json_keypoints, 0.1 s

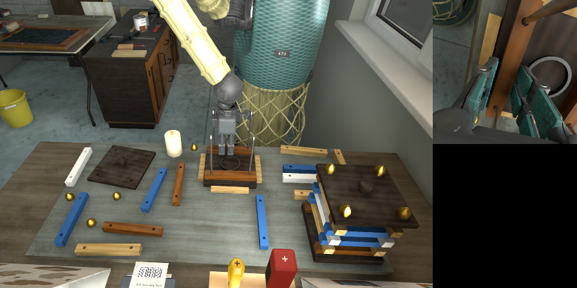R 573 -189 887, -1 0 -100, 100 6 -1, 29. Base. Camera 1261 -151 1514, -74 -8 -67, -11 99 0
{"arm": {"points": [573.8, -189.2, 1007.1, 548.5, -190.3, 887.2, 597.7, -187.2, 886.9]}, "base": [0.0, 0.0, 0.000]}

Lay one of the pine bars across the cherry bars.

{"arm": {"points": [574.0, -189.5, 1014.0, 548.7, -190.6, 894.2, 597.9, -187.5, 893.9]}, "base": [0.2, 0.0, 0.000]}
